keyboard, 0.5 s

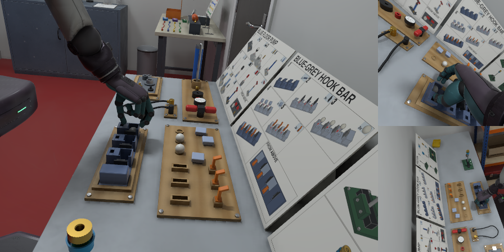R -115 371 707, 0 100 0, 100 0 2, 35, tips 15 22 125, 24 71 126, 7 71 126, -10 40 66, -22 39 59. Camera 424, 5 47 88, 99 -10 0

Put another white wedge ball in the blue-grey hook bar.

> d60 r19
